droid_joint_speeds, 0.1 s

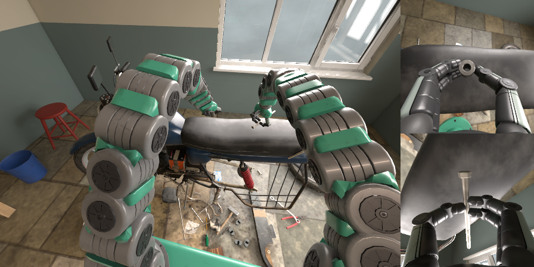R joints 20 17 -20 11 20 22 -42, 798 -145 897, 25 -5 -97, 63 77 12, 2, tips 0 -11 128, 12 9 129, -12 8 130. L joints -1 12 -4 24 44 4 65, 799 124 924, 62 -14 -77, 5 -98 22, 19, tips 0 19 145, 12 -17 146, -12 -18 147. Camera 30 19 1496, 70 16 -69, 23 -97 0

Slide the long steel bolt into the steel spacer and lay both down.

[0.02, -0.06, 0.01, 0.07, 0.21, -0.05, -1.35, 1.00, 0.000, 0.000, 0.000, 0.000, 0.000, 0.000, 0.000, 0.000, 0.000, 0.40, 0.04, -0.28, -0.20, 0.13, 0.35, 0.86, 0.97, 0.000, 0.000, 0.000, 0.000, 0.000, 0.000, 0.000, 0.000, 0.000]
